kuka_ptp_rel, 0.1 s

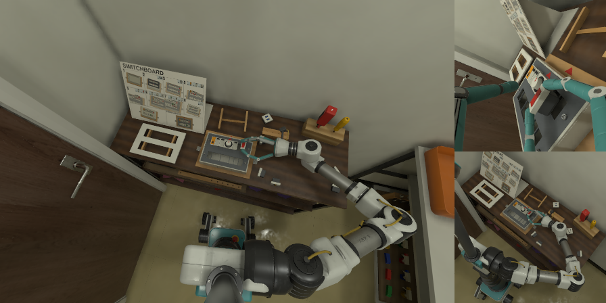R joints 67 68 -86 110 -22 35 -100, 531 -47 109, 15 95 -28, -4 -28 -96, 44, tips 0 -27 199, 26 14 200, -26 14 200. Torso joints 237. Base. Camera 161 -4 954, 36 4 -93, 9 -100 -1

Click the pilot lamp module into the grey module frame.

PTP_REL {A1 -0.32, A2 -0.25, A3 0.06, A4 -0.36, A5 0.09, A6 0.05, A7 -0.37}
GRIP(29.4)
